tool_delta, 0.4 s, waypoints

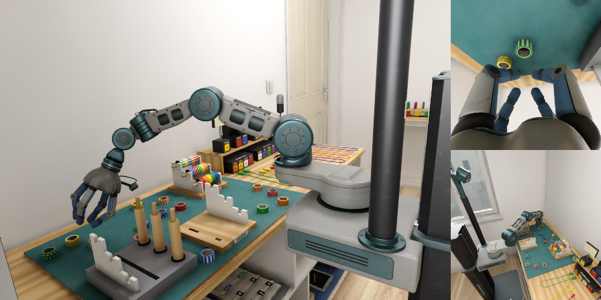R -445 407 846, -46 82 -34, -5 -40 -92, 39, tips 0 -29 158, 29 0 157, 0 29 158, -29 0 158. Base. Camera 1294, -2 26 97, 100 7 0

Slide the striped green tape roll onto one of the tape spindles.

R495501506499499500499i500500500m500500500r500500500 B500500500
